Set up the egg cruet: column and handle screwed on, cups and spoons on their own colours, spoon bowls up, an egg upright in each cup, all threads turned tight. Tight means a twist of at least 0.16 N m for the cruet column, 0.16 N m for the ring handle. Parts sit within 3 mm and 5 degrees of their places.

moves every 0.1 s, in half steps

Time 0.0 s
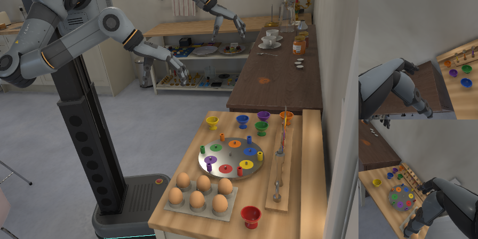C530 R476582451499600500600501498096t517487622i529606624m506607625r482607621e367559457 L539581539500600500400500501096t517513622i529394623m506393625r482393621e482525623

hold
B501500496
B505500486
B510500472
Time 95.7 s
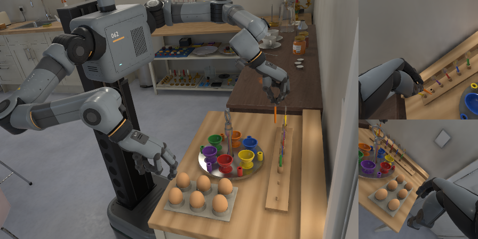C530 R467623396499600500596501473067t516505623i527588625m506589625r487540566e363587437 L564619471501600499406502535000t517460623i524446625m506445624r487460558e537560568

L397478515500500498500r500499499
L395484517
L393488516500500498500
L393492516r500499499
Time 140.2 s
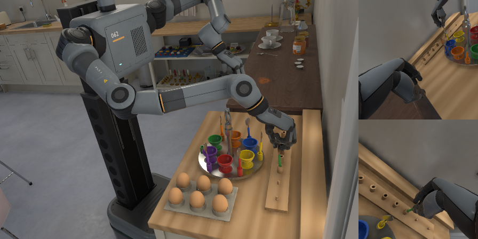C530 R557636426499600500594500466002t517537623i524556624m506555624r487540567e445592445 L538624523500600499418500558023t517473623i525434625m506434624r487459567e525544621

Rt500504500i500496500m500495500
Rt500499500i500498500m500499500
Rt501504498i500499499m500498498r500500499
R500496500t501510496i500497498m500496497r500500497
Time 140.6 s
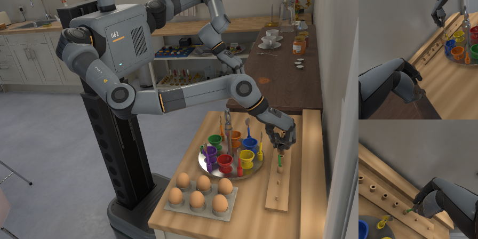C530 R557636426499600500594500466000t517538624i524554625m506554625r487540566e445592445 L538624523500600499418500558023t517473623i525434625m506434624r487459567e525544621

R500476500t501513495i500496498m500495497
R498450501t501511496r500500497
R496426501500502500500t500506498i500497499m500497498r500500497e499474481
R487412501502504500500r500500497
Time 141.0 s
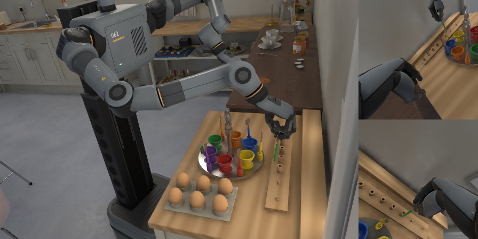C530 R556624426500600500594500466000t517540622i524554624m506554624r487541562e445589443 L538624523500600499418500558023t517473623i525434625m506434624r487459567e525544621

R460416502500508500500r500500497
R433432506500512500500m500496499r500500497
R412452513500514498500t501507498i500496499
R404470521500514498500t501509497i500495498m500495498r500501497
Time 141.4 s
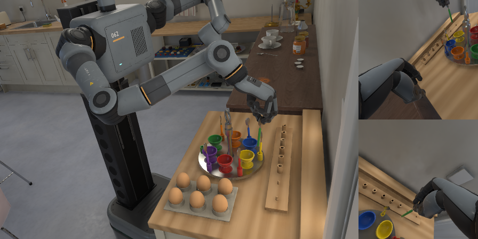C530 R542610428501600499591499458000t517540623i524554624m506554624r487541559e435590436 L538624523500600499419500558023t517473623i525434625m506434624r487459567e525544621

R401488533500514500500m500495497
R403498541500512500500i500494498m500494497
R407504549500512500500r500501499e430528492
R412508556500514502500
